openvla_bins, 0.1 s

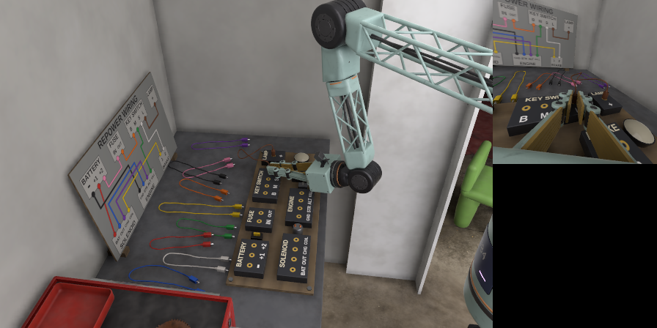R 103 17 1547, -79 -6 61, 54 -54 64, 13. Base. Camera 1027, -6 -79 -61

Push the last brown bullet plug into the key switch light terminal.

128 128 128 128 127 129 33 128 128 128
